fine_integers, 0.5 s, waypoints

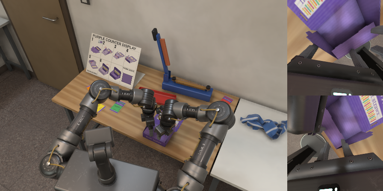R 487 -106 80, 9 16 -98, 84 -55 -1, 38. L 541 -18 56, -2 -4 -100, -90 -43 3, 100. Base. Camera -301 -271 1244, 66 22 -72, 29 -96 -3
48666,-10578,8036,-26712,-14373,-2327,3837,54093,-1774,5590,26167,-16605,110,9996,0,0,0

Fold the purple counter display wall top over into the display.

47971,-10144,5522,-23553,-17951,-3089,3837,54115,-1743,5143,26247,-16685,176,9985,-1,0,4
